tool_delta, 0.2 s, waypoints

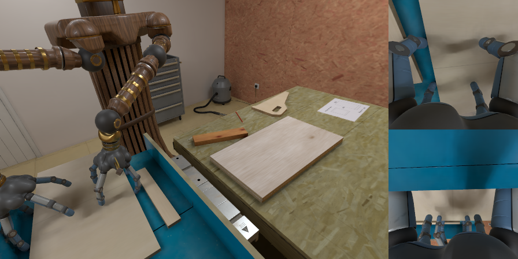R -558 567 438, 29 94 18, 19 -24 95, 195, tips 0 -110 179, 110 0 179, 0 109 179, -110 0 179. L -360 581 561, -15 98 -9, -21 -12 -97, 160, tips 0 90 179, 90 0 178, 0 -90 179, -89 0 179. Camera 629, -4 52 85, 100 7 0

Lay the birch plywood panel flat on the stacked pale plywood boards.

R498499504500500499500t500500499i500500500m500500500r500500500 L502499504500500500501t500500500i500500500m501500500r499500500
